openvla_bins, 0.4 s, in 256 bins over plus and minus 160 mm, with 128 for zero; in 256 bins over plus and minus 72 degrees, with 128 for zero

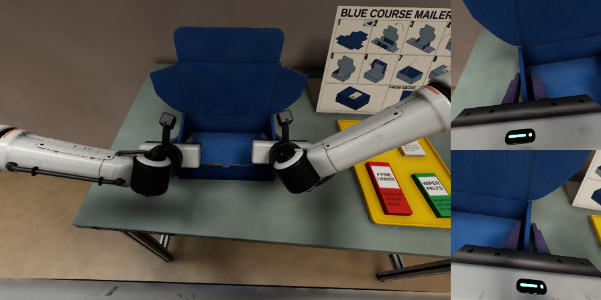R 128 -35 605, 2 -27 96, 100 3 -2, 28. L -114 -29 602, 4 -27 96, 100 3 -3, 28. Base. Head 2 54. Camera 496, 0 -59 -81

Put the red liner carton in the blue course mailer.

127 116 99 111 128 129 55 127 113 101 111 127 129 55 128 128 128 128 128
